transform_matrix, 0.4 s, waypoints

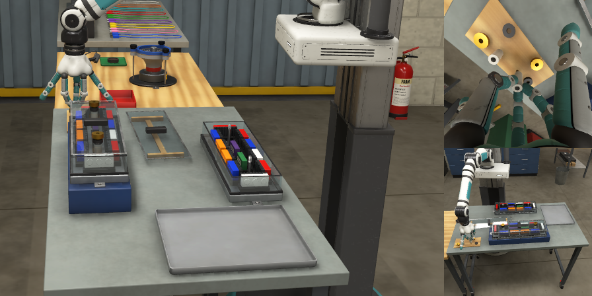R 763 -49 924, 0 0 -100, 0 100 0, 12, tips 0 -13 146, 99 -32 140, 8 11 146, -9 13 147, -100 -33 140. Base. Camera 567 2098 1583, -11 -93 -35, -99 10 5
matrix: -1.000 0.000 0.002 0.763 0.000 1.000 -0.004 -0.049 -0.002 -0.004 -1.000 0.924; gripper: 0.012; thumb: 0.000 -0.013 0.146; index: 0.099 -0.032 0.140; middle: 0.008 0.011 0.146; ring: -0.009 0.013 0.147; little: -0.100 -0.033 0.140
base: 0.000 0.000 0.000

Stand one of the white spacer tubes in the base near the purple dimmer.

matrix: -1.000 0.017 -0.001 0.706 0.017 1.000 -0.003 -0.022 0.001 -0.003 -1.000 0.983; gripper: 0.000; thumb: 0.000 0.001 0.138; index: 0.100 -0.032 0.140; middle: 0.001 0.002 0.139; ring: -0.001 0.001 0.139; little: -0.100 -0.032 0.141
